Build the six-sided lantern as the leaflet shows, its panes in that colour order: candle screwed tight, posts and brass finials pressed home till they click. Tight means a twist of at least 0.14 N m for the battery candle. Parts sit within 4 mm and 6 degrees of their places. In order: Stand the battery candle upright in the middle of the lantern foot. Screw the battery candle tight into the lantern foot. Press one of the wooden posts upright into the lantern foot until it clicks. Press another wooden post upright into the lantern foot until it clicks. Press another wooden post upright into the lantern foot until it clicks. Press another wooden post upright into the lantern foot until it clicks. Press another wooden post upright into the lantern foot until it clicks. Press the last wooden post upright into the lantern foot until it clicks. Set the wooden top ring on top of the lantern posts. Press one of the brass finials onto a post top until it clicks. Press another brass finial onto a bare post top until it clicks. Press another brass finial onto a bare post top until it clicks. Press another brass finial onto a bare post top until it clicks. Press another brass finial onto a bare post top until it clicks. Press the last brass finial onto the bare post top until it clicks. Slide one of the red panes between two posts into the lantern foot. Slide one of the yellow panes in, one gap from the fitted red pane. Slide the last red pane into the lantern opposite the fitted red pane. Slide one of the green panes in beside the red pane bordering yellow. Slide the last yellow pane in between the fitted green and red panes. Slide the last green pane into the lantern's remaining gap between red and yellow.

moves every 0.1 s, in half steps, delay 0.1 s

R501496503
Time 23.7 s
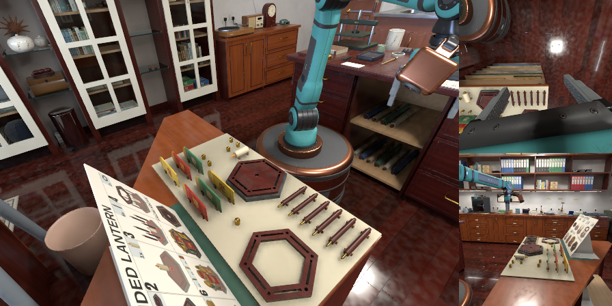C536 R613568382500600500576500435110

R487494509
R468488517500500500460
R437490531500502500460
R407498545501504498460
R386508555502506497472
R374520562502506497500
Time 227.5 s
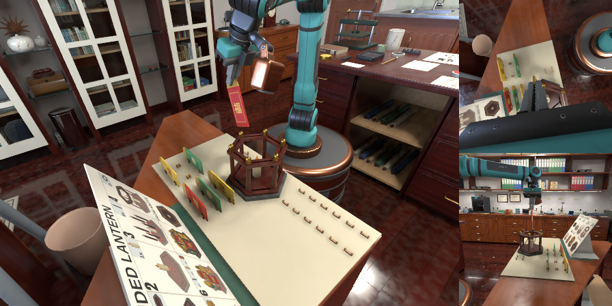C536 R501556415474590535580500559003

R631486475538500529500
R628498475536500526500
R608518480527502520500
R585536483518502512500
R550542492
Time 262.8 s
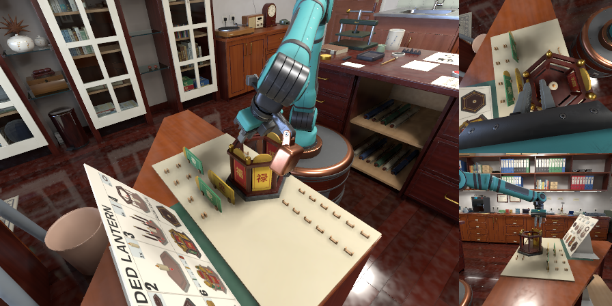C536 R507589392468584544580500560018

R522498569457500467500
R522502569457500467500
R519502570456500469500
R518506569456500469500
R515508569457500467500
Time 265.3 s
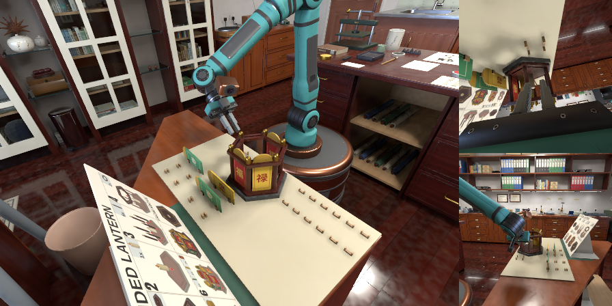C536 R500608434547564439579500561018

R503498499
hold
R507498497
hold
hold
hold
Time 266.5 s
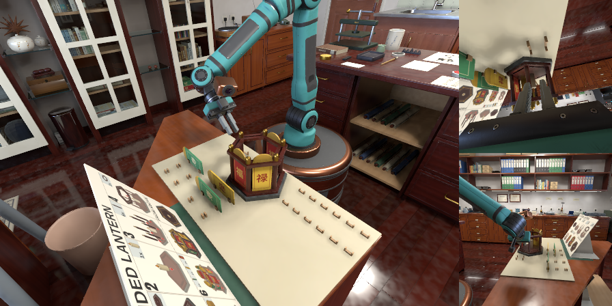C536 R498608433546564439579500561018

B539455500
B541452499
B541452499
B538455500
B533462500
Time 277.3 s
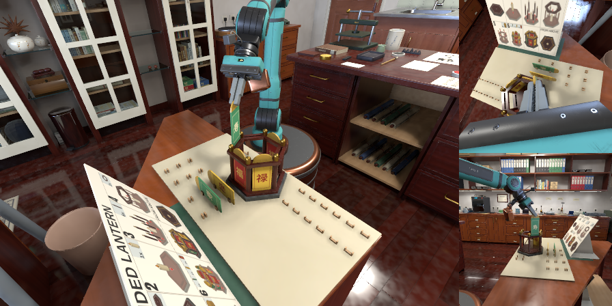C536 R500568404474576441408500540003

hold
hold
hold
R501498503502500501500
hold
hold
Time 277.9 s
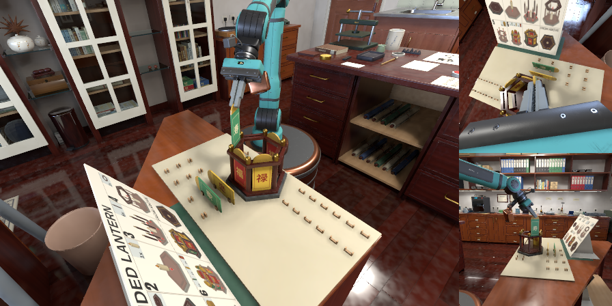C536 R500570404474576441408500540003

hold
R502518501
R502540501
R502560501
R501568503
R501572503
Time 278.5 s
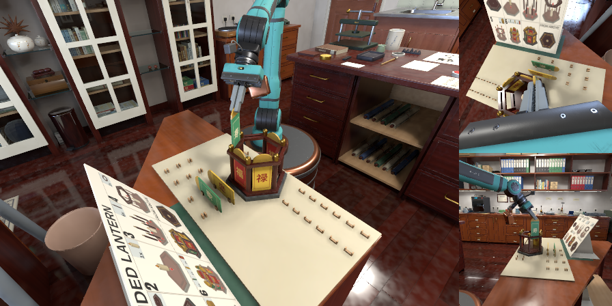C536 R500574404474577441408499540003

R501572503
R501572503
R501570503
R501558503
R501546503
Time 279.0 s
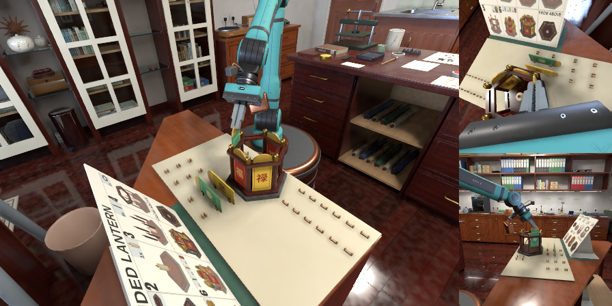C536 R500589404474577441408499540003

R501532503
R501524503
R501520503
R502516501
R502510501
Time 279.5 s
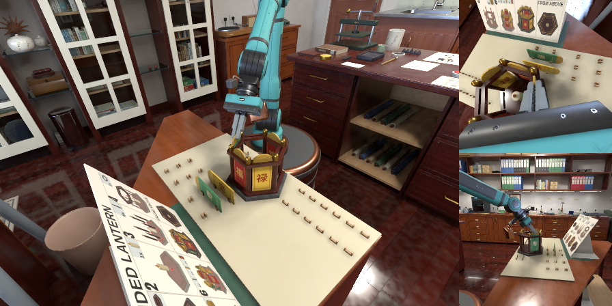C536 R500596404474577441408499540003

hold
R501500503
hold
hold
hold
R501498503500500500515
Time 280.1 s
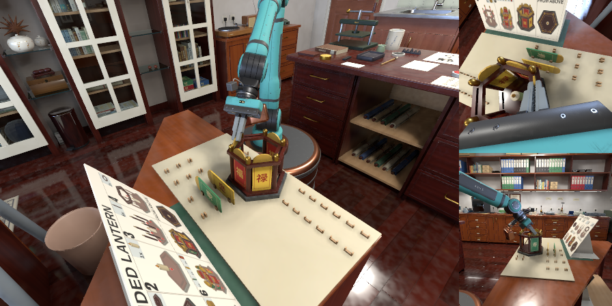C536 R500598404474577441408499540003

hold
hold
hold
R501494503
R505478508
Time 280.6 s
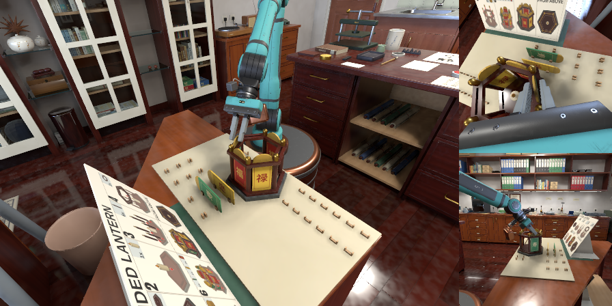C536 R500598404474577441408499540018

R505460515
R502446518501504498500
R495444518507510497500
R486460515514520493500
R477480509521530490500
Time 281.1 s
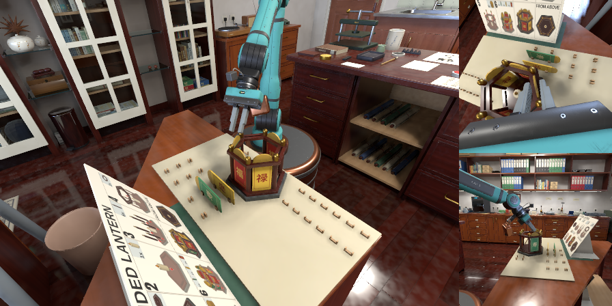C536 R501591406473578443410499543018

R472496506524538485500
R472504503525542483500
R472508503526542481500
R475508503525542480500
R476510501523542479500
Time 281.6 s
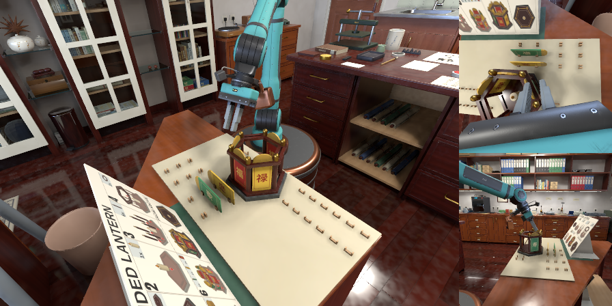C536 R495590407470588464423500564018

R477510502522544476500
R477512502521544475500
R478512500521542475500
R481512500519542474500
R481512500517542473500
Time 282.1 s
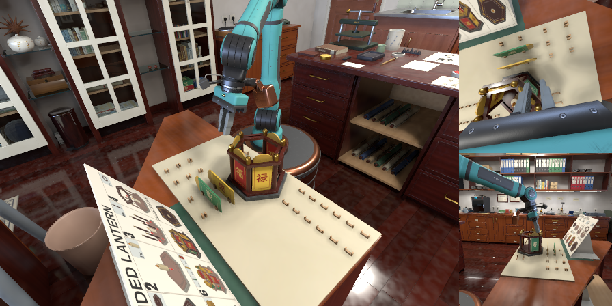C536 R491593407478596485445500583018

R481512500514542471500
R484512499512542470500
R484512499511542469500
R485512497510542470500
R486514496508542469500
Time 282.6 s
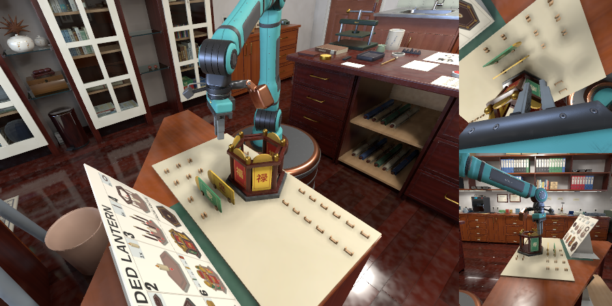C536 R488596406496600499471500596018

R486514496506542468500
R487514494503542469500
R485514493502542468500
R487514491499542468500
R487514491497542467500
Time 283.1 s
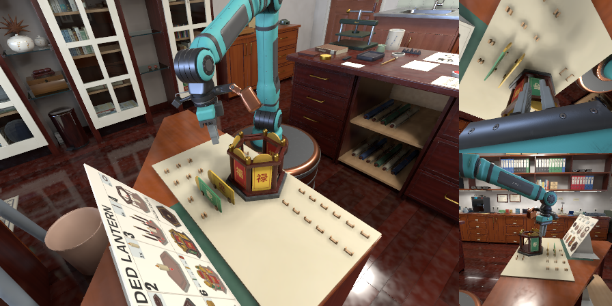C536 R485599405517599500499500600018

R487516491496542469500
R488514492495542468500
R489516491492542468500
R488516490491542470500
R489516488488542471500
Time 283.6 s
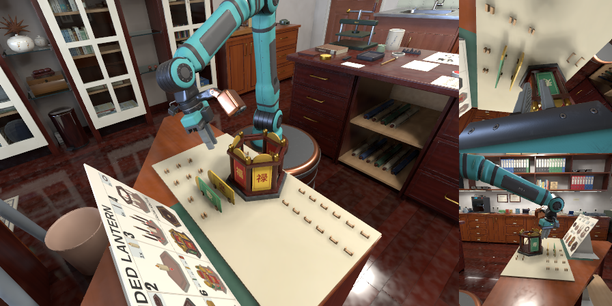C536 R482602403537592489528500596018

R489516488488542471500
R489516488485542471500
R489516488484542473500
R490518489481542474500
R490518489480542475500
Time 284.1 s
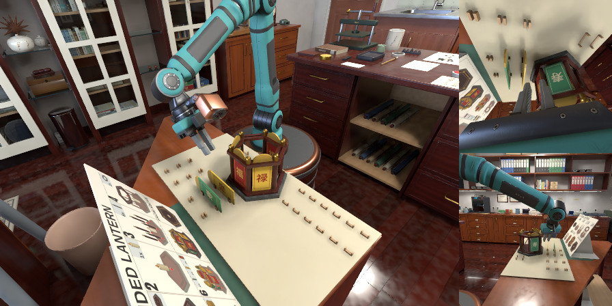C536 R480606400548582469554500584018

R490520489479542474500
R490520489479542477500
R491524492480538480500
R494528494481532485500
R497532498488522490500
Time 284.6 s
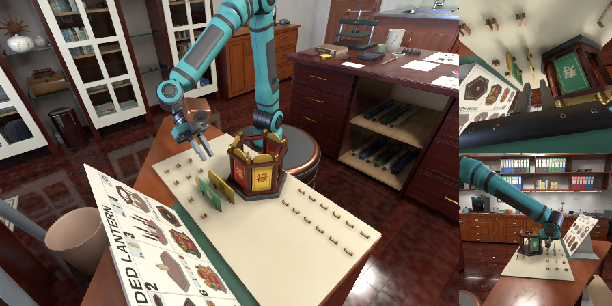C536 R478610398549568446575500567018

R498532499
R500524500
hold
R500504500
hold
